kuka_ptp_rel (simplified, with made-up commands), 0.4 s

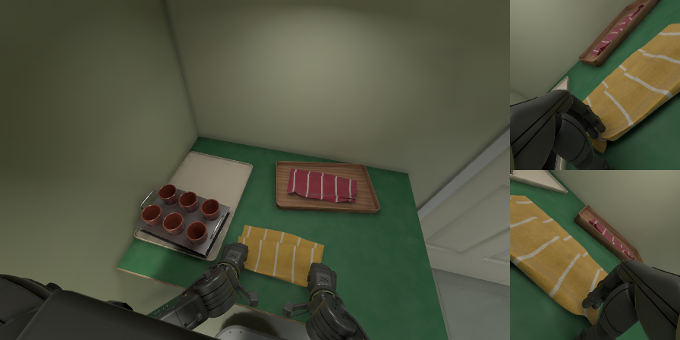R joints -9 31 -52 121 -29 -68 66, 326 -92 17, 14 0 -99, 99 0 14, 31, tips 8 -3 104, 19 36 103, 4 45 105, -9 36 47, -18 35 43. L joints -20 25 -38 122 -28 -61 53, 326 109 18, 14 0 -99, -99 0 -14, 36, tips 6 3 104, 18 -46 105, 4 -46 105, -8 -36 47, -18 -35 43. Torso joints 818. Base. Head 14 50. Camera 126 19 684, 63 16 -76, 25 -97 0

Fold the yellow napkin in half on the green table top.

R: PTP_REL {A1 1.14, A2 -0.16, A3 0.60, A4 1.43, A5 4.23, A6 -2.84, A7 -2.60}
R: GRIP(32.7)
R: SET_thumb({thumb_x -2.4, thumb_y 2.5, thumb_z 0.3})
L: PTP_REL {A1 1.12, A2 0.03, A3 0.18, A4 1.20, A5 3.34, A6 -2.98, A7 -2.08}
L: GRIP(36.2)
